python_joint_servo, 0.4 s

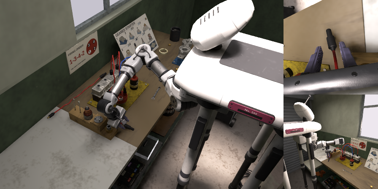R joints 36 95 -111 126 -85 96 -89, 529 54 60, -23 -43 -87, -2 90 -44, 38. Torso joints 670. Base. Camera 30 824 1145, 34 -65 -68, -87 -49 4
arm.servo_j([0.632, 1.666, -1.941, 2.204, -1.477, 1.673, -1.555])
arm.gripper.move(0.038)
torso.move(0.670)
base.move(0.000, 0.000, 0.000)

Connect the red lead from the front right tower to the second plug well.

arm.servo_j([0.636, 1.644, -2.005, 2.203, -1.528, 1.653, -1.637])
torso.move(0.665)
